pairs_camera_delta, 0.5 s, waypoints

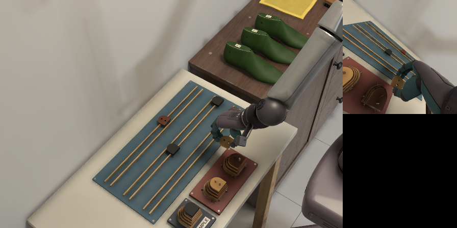R 166 80 1370, 4 61 79, -81 -44 39, 32, tips 16 24 124, 24 71 125, 7 71 125, -10 41 58, -21 40 53. Base. Camera 1211, -6 -62 -78

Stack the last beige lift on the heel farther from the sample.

position x=+2 y=+15 z=-25 rotation rx=+0.1 ry=+1.5 rz=+1.7 grip=-15 thumb thumb_x=+1 thumb_y=+16 thumb_z=-4 index index_x=-1 index_y=-9 index_z=-2 middle middle_x=-1 middle_y=-8 middle_z=-2 ring ring_x=-1 ring_y=+3 ring_z=-3 little little_x=+0 little_y=+1 little_z=-2 | base forward=+0 left=+0 turn_left=+0.0
